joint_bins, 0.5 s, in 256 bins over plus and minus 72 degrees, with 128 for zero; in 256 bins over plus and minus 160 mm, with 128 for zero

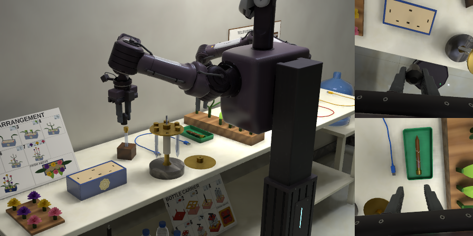R joints 99 25 -125 57 -64 22 123, 640 -261 183, 6 0 -100, 4 -100 0, 40. L joints 144 64 -138 114 -84 20 143, 420 342 329, 0 0 -100, 19 -98 0, 31. Torso joints 761. Base. Camera -1034 1297 967, 72 -60 -35, -64 -77 0

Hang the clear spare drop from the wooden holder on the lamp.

134 119 124 126 122 138 106 93 128 128 128 128 128 128 128 48 128 128 128 128
